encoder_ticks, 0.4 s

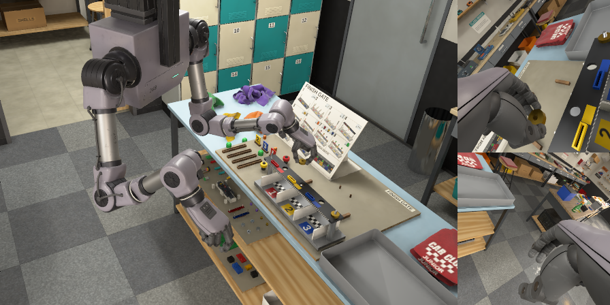R joints 9 18 125 16 -96 10, 481 -330 324, 0 0 -100, 100 0 0, 43, tips 15 18 124, 23 76 125, 5 76 125, -11 40 65, -27 38 59. L joints 5 -2 108 -16 -78 22, 494 304 218, 1 0 -100, -91 -41 0, 21, tips 15 -28 124, 22 -64 125, 5 -65 125, -12 -43 56, -28 -40 51. Torso joints 783. Base. Camera 907 -1070 1203, -39 73 -57, 87 50 4
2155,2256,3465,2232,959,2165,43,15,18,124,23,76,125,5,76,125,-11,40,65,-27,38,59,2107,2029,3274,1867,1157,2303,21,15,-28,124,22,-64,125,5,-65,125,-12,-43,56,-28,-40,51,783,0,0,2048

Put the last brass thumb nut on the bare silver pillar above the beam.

2156,2255,3465,2231,959,2165,42,15,18,124,23,76,125,5,76,125,-12,40,65,-27,38,59,2048,1999,3292,1640,1052,2654,6,17,-42,120,21,-57,123,5,-59,123,-12,-42,56,-27,-40,51,783,0,0,2048
